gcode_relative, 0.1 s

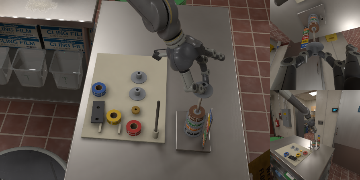R 721 -317 275, 41 -36 -84, 73 67 7, 18, tips 0 -21 176, 30 106 171, 0 20 178, -30 108 170. Base. Camera 233 -884 1137, 26 57 -78, 91 -41 1

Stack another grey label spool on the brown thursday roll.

G91 G1 X-0.5 Y0.2 Z-2.4 A0.1 B0.2 C0.0 S2.9
